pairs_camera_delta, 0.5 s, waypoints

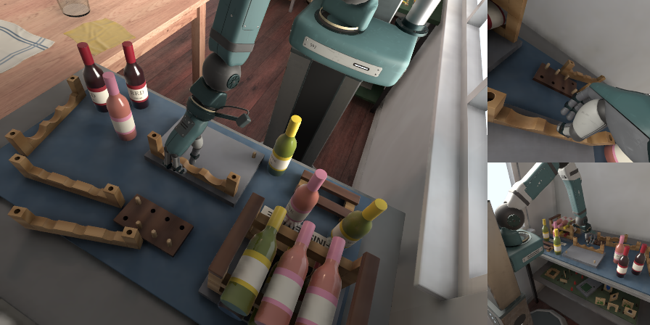R -137 3 656, -9 55 83, -75 51 -42, 15, tips 15 32 124, 24 62 125, 7 62 125. Base. Camera 1427, 13 -58 -81

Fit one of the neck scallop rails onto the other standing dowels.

position x=-21 y=+30 z=-39 rotation rx=+19.3 ry=-18.8 rz=-18.9 grip=+24 thumb thumb_x=+0 thumb_y=-12 thumb_z=+0 index index_x=+0 index_y=+12 index_z=+0 middle middle_x=+0 middle_y=+12 middle_z=+0 | base forward=+0 left=+0 turn_left=+0.0
